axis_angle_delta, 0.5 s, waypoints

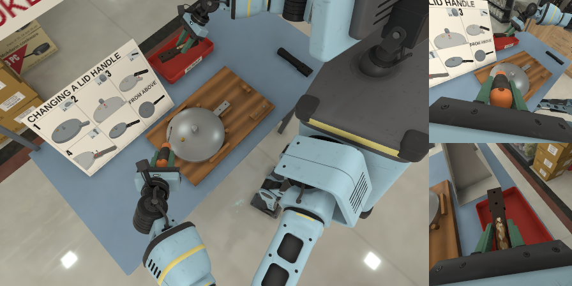R 676 -54 75, 26 63 -73, 91 -41 -2, 30. L 405 372 207, 47 -70 -53, -83 -56 1, 33. Base. Camera 147 487 952, 20 -29 -94, -83 -56 0

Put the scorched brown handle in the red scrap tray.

right position: 1.6 -0.3 -2.1; rotation: -0.46 -0.54 -0.71 1.0; gripper: 0.0
left position: 0.0 0.0 0.0; rotation: -0.79 -0.61 -0.13 0.1; gripper: 0.0
base: 0.0 0.0 0.0
